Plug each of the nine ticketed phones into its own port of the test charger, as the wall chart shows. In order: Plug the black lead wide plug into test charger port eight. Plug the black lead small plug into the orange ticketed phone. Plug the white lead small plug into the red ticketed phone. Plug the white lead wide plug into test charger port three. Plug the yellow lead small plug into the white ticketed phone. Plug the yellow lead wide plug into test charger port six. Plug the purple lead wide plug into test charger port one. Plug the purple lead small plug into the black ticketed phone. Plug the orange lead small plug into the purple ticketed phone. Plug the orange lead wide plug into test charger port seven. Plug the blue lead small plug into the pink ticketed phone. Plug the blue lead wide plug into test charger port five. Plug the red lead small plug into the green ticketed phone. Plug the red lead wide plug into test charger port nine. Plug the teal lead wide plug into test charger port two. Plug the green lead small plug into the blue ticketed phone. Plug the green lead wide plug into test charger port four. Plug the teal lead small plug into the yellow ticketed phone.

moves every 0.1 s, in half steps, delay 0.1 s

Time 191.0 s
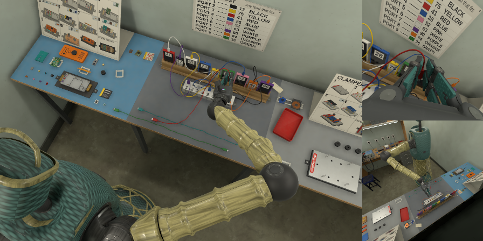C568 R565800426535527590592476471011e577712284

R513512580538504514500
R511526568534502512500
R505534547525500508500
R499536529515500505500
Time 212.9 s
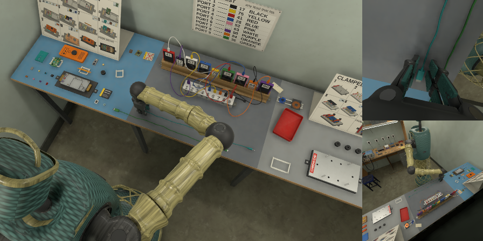C568 R454858409500600500463500407026e543763338

hold
R497504501500500500490
R497504501500500500490
R499504502502500501476
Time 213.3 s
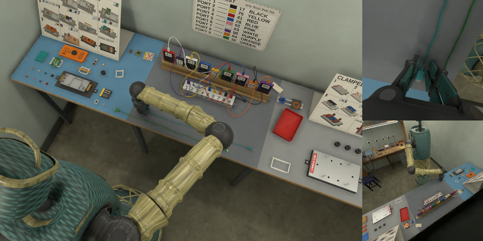C568 R454858409500600499463500407018e542763338

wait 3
R500504500500500500500
R502504501
hold
hold
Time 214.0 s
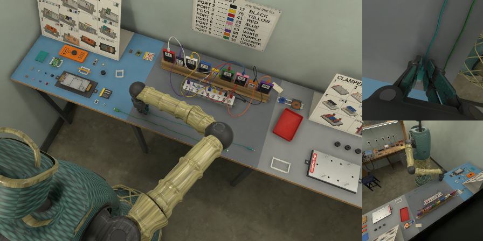C568 R454858409500600500463500407015e542763338

R502496501
R502486501
R506466501506494496500
R510448503512488495500e515468492
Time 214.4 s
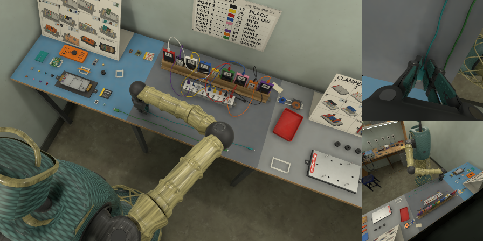C568 R454856409500600501464501407015e543763338

R516436504519480489500e522458487
R521430506525472486500e521442488
R525426508527468482500e522434487
R529426510529466479500
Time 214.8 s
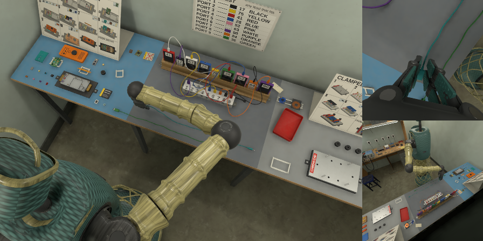C568 R458841411507598518482519403015e547753335

R536434509528466476500
R546442512529466474500
R561456512528468471500
R574468512526470470500
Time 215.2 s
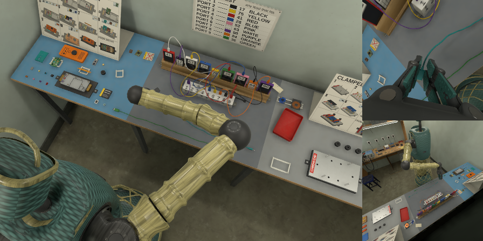C568 R467827413517589542512540409015e553738331

R581476513525470468500
R585478513526470466500
R587478514525472463500
R587480514524476461500
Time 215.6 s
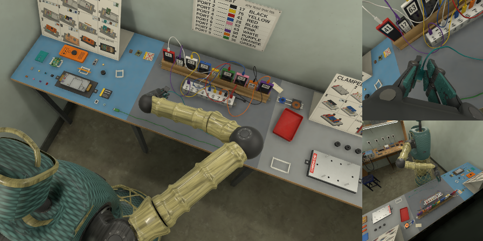C568 R486822416525574563543549425015e561731321

R583480517525478459500
R580482520523478458500
R571480529523480458500
R561478539521484457500
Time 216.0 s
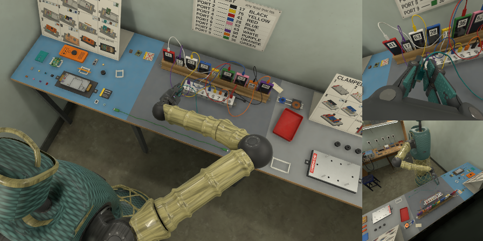C568 R504818421532552579570543443015e566727312

R552482548522486455500
R545486554522488455500
R539494553521490454500e482510531
R536504549520494456500e475514541
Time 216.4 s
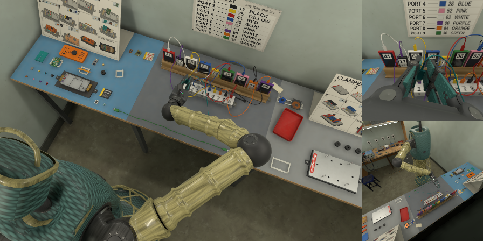C568 R514814430536529589586527456015e566728313

R531516545518496460500
R526524538515498465500
R518530527512498477500
R510532516507500486500
